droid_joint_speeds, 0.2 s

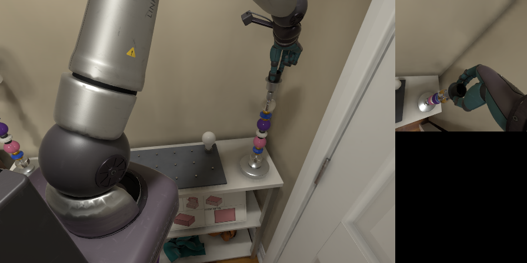R joints 19 34 -15 88 39 30 -45, 602 -247 438, -1 1 -100, 98 -21 -1, 29, tips 15 24 124, 24 68 125, 6 68 125, -9 41 57, -21 40 52. Torso joints 855. Base. Camera -117 -219 765, 74 23 -64, 30 -95 0

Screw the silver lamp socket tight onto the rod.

[-1.43, 0.44, -1.64, -0.02, -0.46, 0.13, 2.43, 0.85, 0.001, 0.008, -0.003, 0.000, -0.005, 0.000, 0.000, 0.000, 0.000, -0.002, 0.004, -0.005, 0.000, 0.000, 0.000, 0.000, 0.000, 0.000, 0.00]
